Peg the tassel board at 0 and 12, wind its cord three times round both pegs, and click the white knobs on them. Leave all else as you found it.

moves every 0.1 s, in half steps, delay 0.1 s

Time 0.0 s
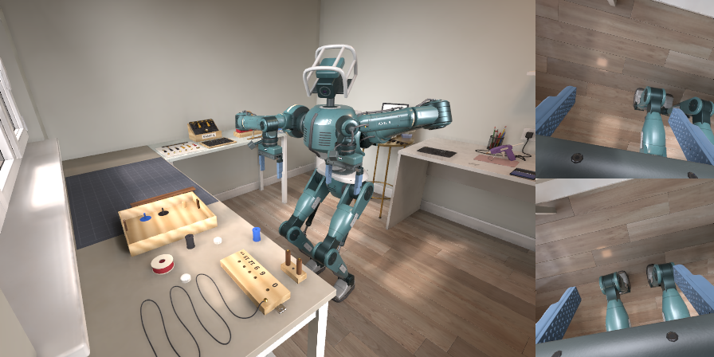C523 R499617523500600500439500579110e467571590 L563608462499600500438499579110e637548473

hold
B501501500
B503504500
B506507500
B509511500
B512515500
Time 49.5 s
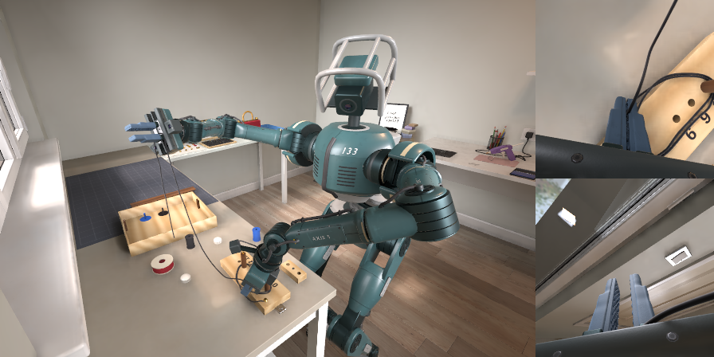C523 R422538396464479409533588467014e456563518 L479647386456588514531500595001e569568353

L490502520
L498502506
hold
hold
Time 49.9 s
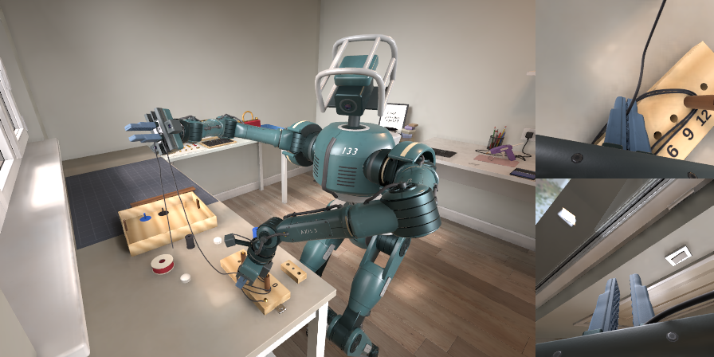C523 R422538396464479409533588467014e456563518 L476647392455588514531500595001e564568356

hold
L500500500500500500511
hold
hold
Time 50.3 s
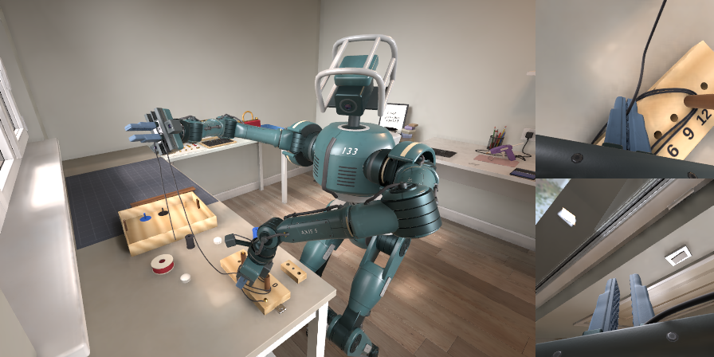C523 R422538396464479409533588467014e456563518 L476647392455588514531500595004e564568356

hold
L500500500500500500526
L496488499
L492472500
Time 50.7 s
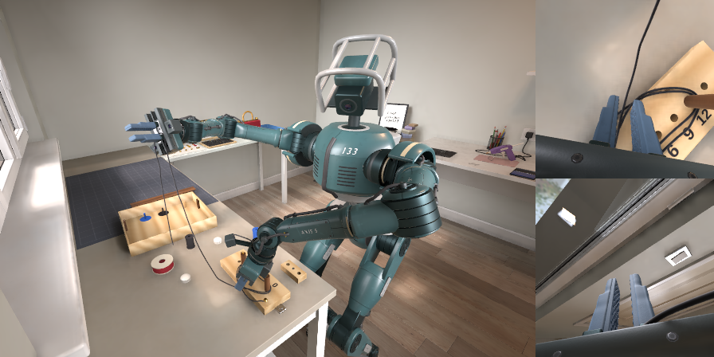C523 R422538396464479409533588467014e456563518 L476647392455588514531500595020e564568356

L483450501
L474428505e493468510
L466416511501500502500e490466514
L457410517504502507500e490472514
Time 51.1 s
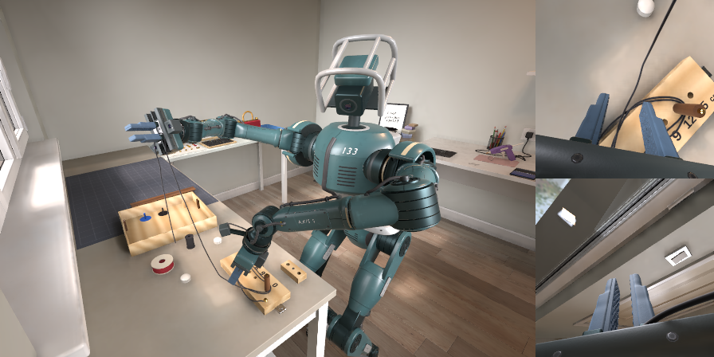C523 R422538396464479409533588467014e456563518 L473637392455588514531500595038e564564357

L454410522505504510500e487472517
L453410524505504512500
L452412527503502511500
L450414527503502511500
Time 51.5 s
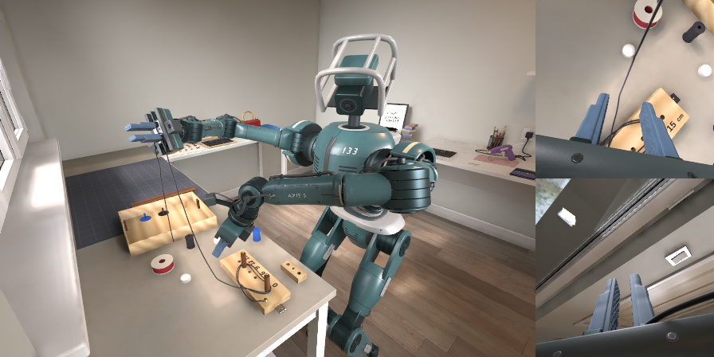C523 R422538396464479409533588467014e456563518 L462614397449584518533499594038e559556362

L450412527505504512500
L452410527505504512500e475478528
L453414526505502512500e474476532
L455420524503502511500e474482532
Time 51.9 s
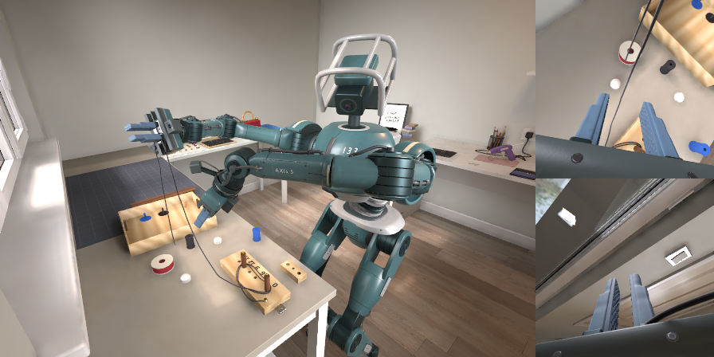C523 R422538396464479409533588467014e456563518 L452597402443579522535499594038e555553366

L463436518503502509500e479488527
L475456513502502507500
L488476507501500504500
hold
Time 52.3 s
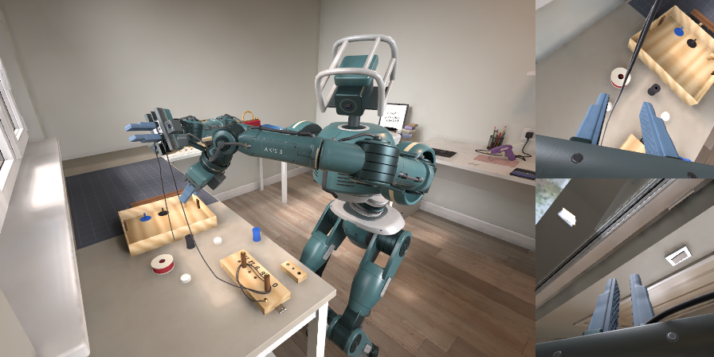C523 R422538396464479409533588467014e456563518 L444583407438575524536499593038e550550372

hold
hold
hold
hold
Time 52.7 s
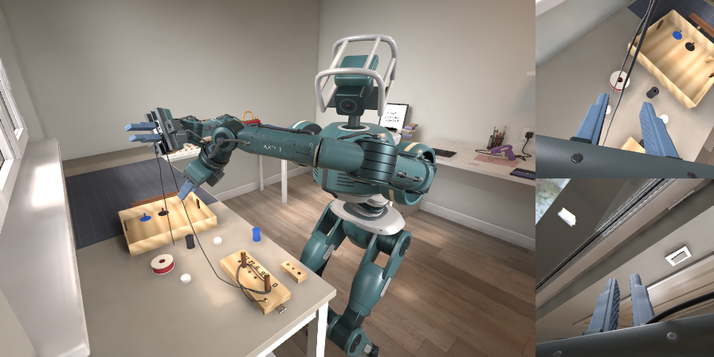C523 R422538396464479409533588467014e456563518 L444582407438574524536500593038e550550372

L491508502
L482518503
L473530507
L469534507
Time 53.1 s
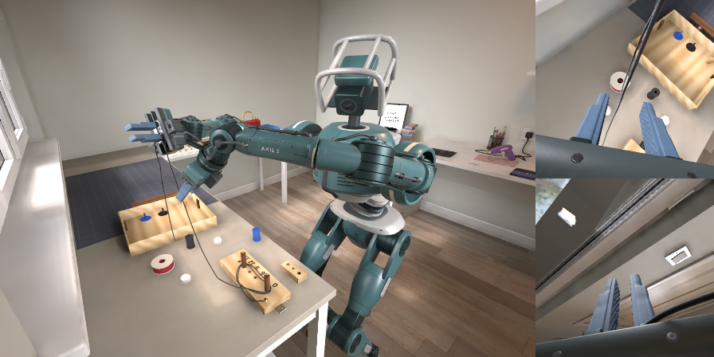C523 R422538396464479409533588467014e456563518 L441585408438574524536500593038e547553374

L473530507
L482522505
L491510502
hold
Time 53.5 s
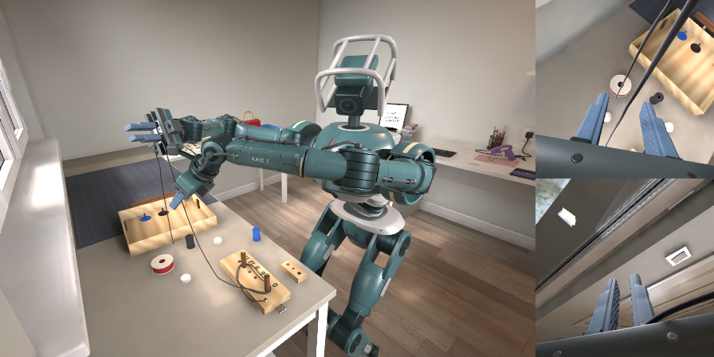C523 R422538396464479409533588467014e456563518 L437590409438575524536500593038e544556377

hold
L500500500500500500462
hold
hold
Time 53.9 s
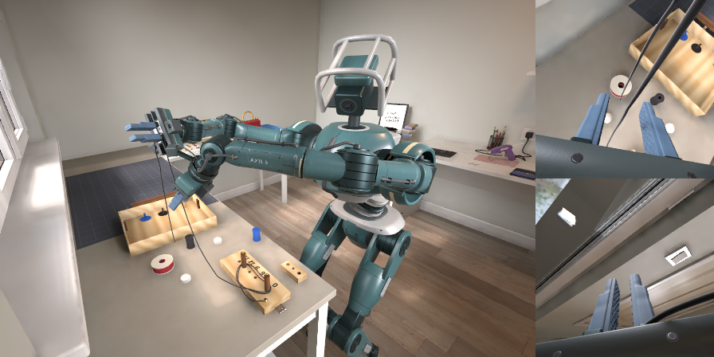C523 R422538396464479409533588467014e456563518 L436591409438574524536500593028e543556377

hold
hold
hold
hold
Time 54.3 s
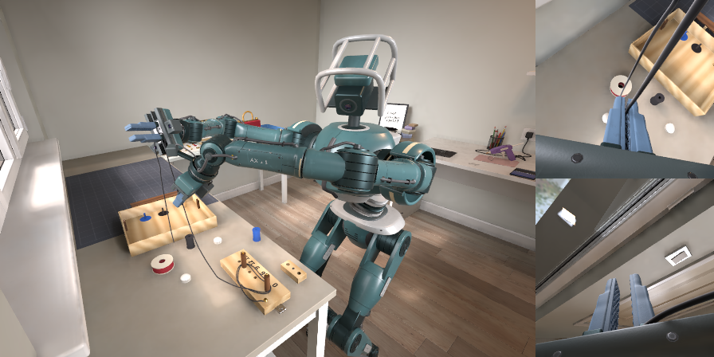C523 R422538396464479409533588467014e456563518 L436591409438574524536500593002e543556377

hold
L513514504499500498500
L529528509496498493500
L550546513494496486500e519484485
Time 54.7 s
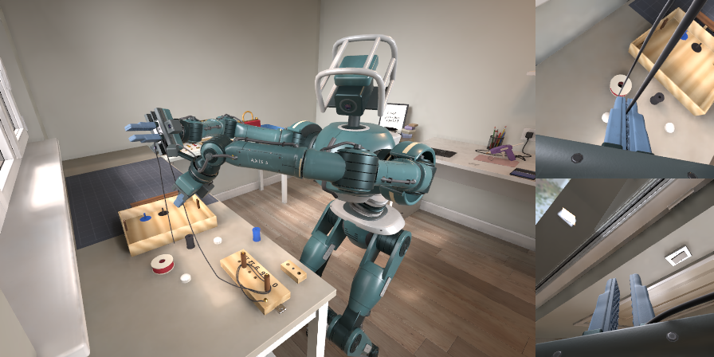C523 R422538396464479409533588467014e456563518 L437592409438575524536500593001e544556376

L565562519493496481500e524480484
L573572522492496477500e520484487
R501502498 L574578524492494477500e512488493
R505512497 L566580530494496484500e507494496
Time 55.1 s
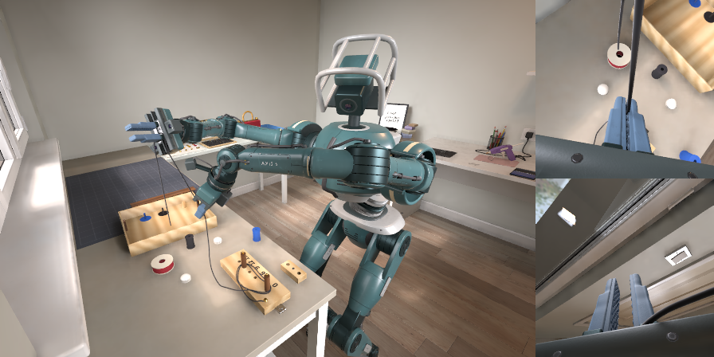C523 R423538396464479409533588467014e456563518 L450604413448584518533500594001e548552373

R512524493 L556582536497498491500e501502498
R515532492498502499500 L547584539e495506503
R517536491 L545586538e490508505
R520538489 L555580531
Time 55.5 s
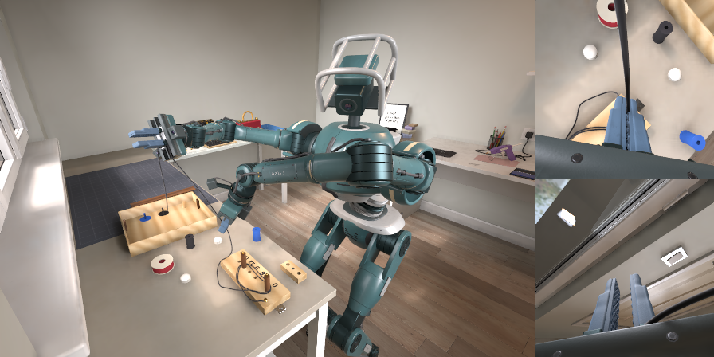C523 R425542395463479409533588466014e455567517 L463622420454588515531500595001e549552373

R520536489 L568572518
R520538489 L573560493
R520538489 L574548468
R520538489 L571536444e551504457
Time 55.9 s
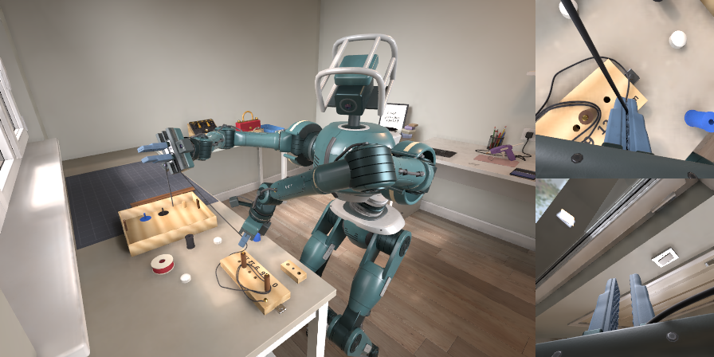C523 R430551392463479410533588466014e454575515 L479640423455588515532500595001e553554368

R520538489 L567528428e565506449
R517538491 L566520419e583526437
R518538489 L564518417e597540435
R520538487 L563514416e602542445
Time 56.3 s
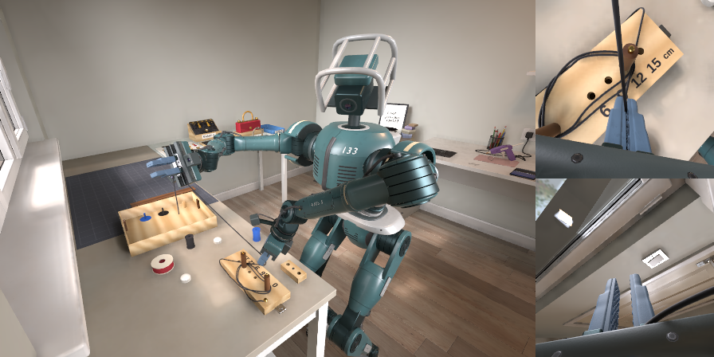C523 R434560390463479410533588466014e454581513 L494645407455588515531500595001e571559354

R520536489 L560510418e607540455
R517532493 L550508423e600538467
R512526493 L538508430e582536478
R507516496 L512506439e545522490
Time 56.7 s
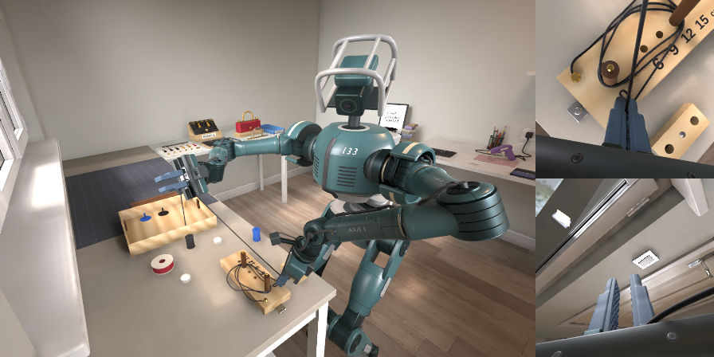C523 R437567388463479410533588466014e454585512 L505648391455588515531500595001e588565348

L489502447
L465498458
L450492466
L436488477
